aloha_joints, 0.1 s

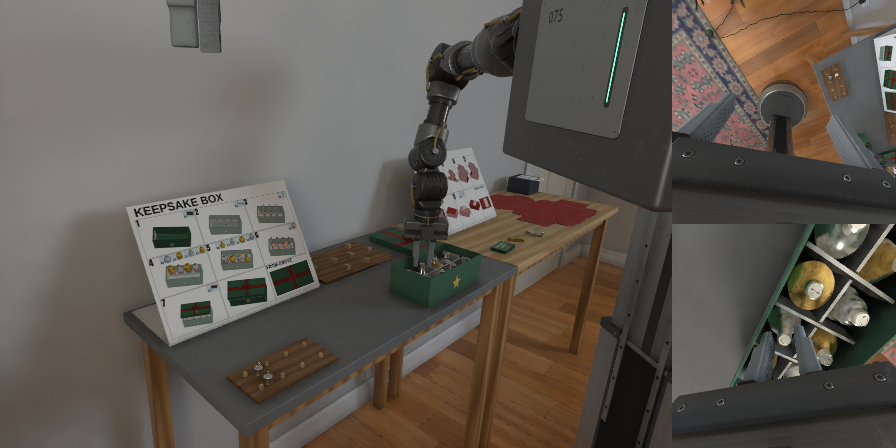R joints 36 88 -110 113 -17 -24 16, 142 -540 69, 0 -1 -100, -99 14 0, 24. L joints 129 6 -116 72 -84 43 150, 570 118 574, 1 0 -100, 0 -100 0, 110. Torso joints 879. Base. Camera 484 586 546, -9 -95 -31, -100 9 3
[2.256, 0.105, -2.017, 1.263, -1.467, 0.747, 2.611, 1.00, 0.623, 1.540, -1.918, 1.971, -0.300, -0.415, 0.278, 0.22, 0.879, 0.000, 0.000, 0.000]

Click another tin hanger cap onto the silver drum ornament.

[2.257, 0.108, -2.015, 1.268, -1.467, 0.745, 2.614, 1.00, 0.649, 1.614, -1.880, 2.049, -0.370, -0.421, 0.286, 0.22, 0.879, 0.000, 0.000, 0.000]
